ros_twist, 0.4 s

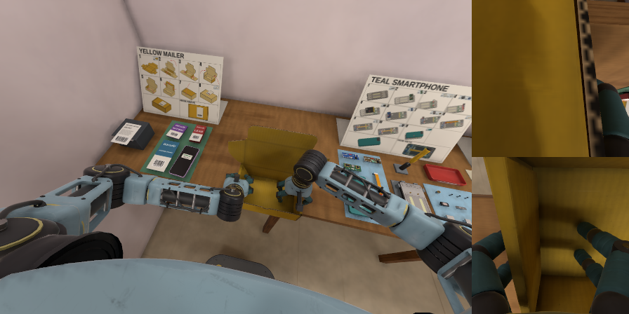R 409 -132 16, 0 -4 -100, -1 100 -4, 59, tips 18 -38 131, 19 38 131, -19 38 131, -19 -37 131. L 430 72 30, 69 2 -72, -3 100 0, 32, tips 19 14 131, 19 -35 131, -19 -25 131, -19 11 132. Base. Head 12 55. Camera 128 22 629, 56 11 -82, 21 -98 0

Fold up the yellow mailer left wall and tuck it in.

right_twist: {linear: {x: 0.000, y: 0.001, z: 0.000}, angular: {x: 0.00, y: 0.00, z: 0.00}}
right_gripper: {position: 0.075}
right_thumb: {thumb_x: 0.000, thumb_y: 0.000, thumb_z: 0.000}
right_index: {index_x: 0.000, index_y: 0.000, index_z: 0.000}
right_middle: {middle_x: 0.000, middle_y: 0.000, middle_z: 0.000}
right_ring: {ring_x: 0.000, ring_y: 0.000, ring_z: 0.000}
left_twist: {linear: {x: 0.000, y: 0.001, z: 0.000}, angular: {x: 0.00, y: 0.00, z: 0.00}}
left_gripper: {position: 0.000}
left_thumb: {thumb_x: 0.000, thumb_y: -0.073, thumb_z: -0.043}
left_index: {index_x: 0.000, index_y: 0.112, index_z: -0.049}
left_middle: {middle_x: 0.000, middle_y: 0.109, middle_z: -0.063}
left_ring: {ring_x: 0.000, ring_y: -0.090, ring_z: -0.079}
cmd_vel: {linear: {x: 0.000, y: 0.000}, angular: {z: 0.000}}
head: {pan: 0.00, tilt: 0.00}
